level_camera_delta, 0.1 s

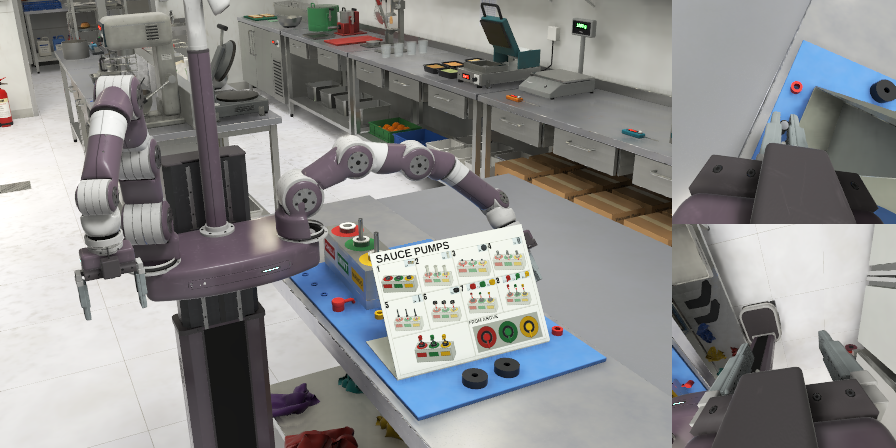R -456 678 1307, 0 100 0, -92 0 -40, 94. L 480 901 1804, 39 77 -51, -80 0 -60, 12. Base. Camera 1023, -2 37 93, 100 4 0

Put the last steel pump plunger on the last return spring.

R499500500500500500500 L458473508500501500494 B500500500
